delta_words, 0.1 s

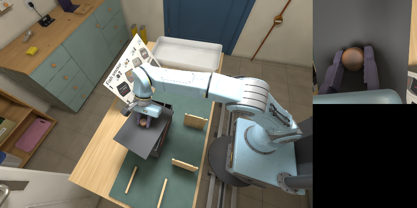R -117 534 232, -22 82 -54, -93 -1 36, 31. Camera 785, -8 86 51, 100 9 0

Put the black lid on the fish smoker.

R right 9 away 17 ccw 8 close 31
